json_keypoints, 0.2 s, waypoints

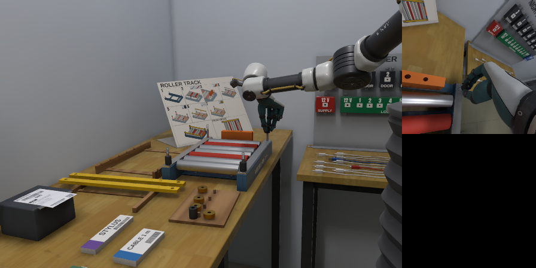R 249 -759 104, 0 0 -100, -65 -76 -1, 11, tips 15 33 124, 23 60 126, 6 58 125, -10 43 56, -22 42 51. Base. Camera 459 504 380, 3 -97 -22, -100 -2 -4
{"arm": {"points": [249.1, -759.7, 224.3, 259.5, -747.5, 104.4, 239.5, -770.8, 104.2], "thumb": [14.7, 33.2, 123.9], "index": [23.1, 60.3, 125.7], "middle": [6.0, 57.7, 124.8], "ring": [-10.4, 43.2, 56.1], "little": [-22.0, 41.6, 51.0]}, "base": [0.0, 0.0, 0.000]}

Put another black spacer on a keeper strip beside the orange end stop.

{"arm": {"points": [248.8, -759.4, 211.6, 255.7, -751.3, 91.7, 242.7, -766.4, 91.6], "thumb": [18.4, 47.0, 119.7], "index": [21.3, 48.3, 121.5], "middle": [6.0, 54.8, 123.7], "ring": [-10.6, 43.1, 55.7], "little": [-21.3, 40.8, 51.6]}}
